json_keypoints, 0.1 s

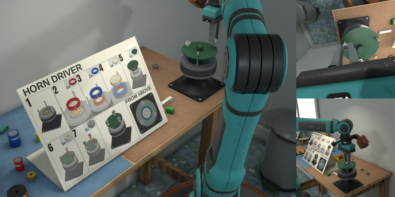R 354 -236 197, 0 0 -100, -25 97 0, 17. Base. Camera -501 712 818, 65 -50 -58, -61 -79 0
{"arm": {"points": [354.2, -236.0, 316.8, 358.4, -253.3, 196.7, 349.4, -217.8, 196.9]}, "base": [0.0, 0.0, 0.000]}

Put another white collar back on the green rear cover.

{"arm": {"points": [352.9, -237.9, 314.9, 356.1, -251.7, 194.9, 349.0, -224.2, 195.0]}, "base": [0.1, 0.2, 0.000]}
